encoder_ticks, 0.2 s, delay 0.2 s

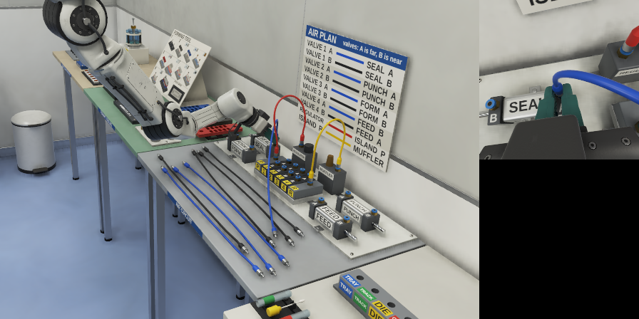R joints 16 33 -37 56 -19 -50 54, 1040 -94 934, 68 -31 -66, -41 -91 1, 12. Torso joints 606. Base. Camera -378 -982 1615, 73 53 -42, 61 -79 5
2230,2424,1633,2688,1836,1485,2660,12,606,0,0,2048

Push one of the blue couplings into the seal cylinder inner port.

2230,2424,1633,2691,1836,1482,2659,0,606,0,0,2048
